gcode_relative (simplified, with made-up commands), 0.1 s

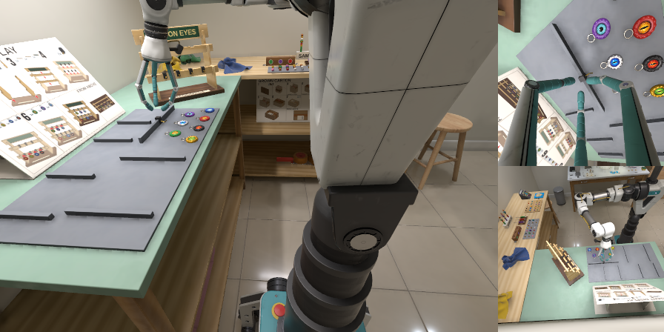R 492 -429 890, 27 0 -96, -48 87 -14, 27, tips 0 -20 199, 17 10 199, -17 10 199. Base. Camera 118 256 1143, 10 -81 -58, -99 -9 -5

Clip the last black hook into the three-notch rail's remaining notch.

G91 G1 X1.6 Y-0.5 Z-6.9
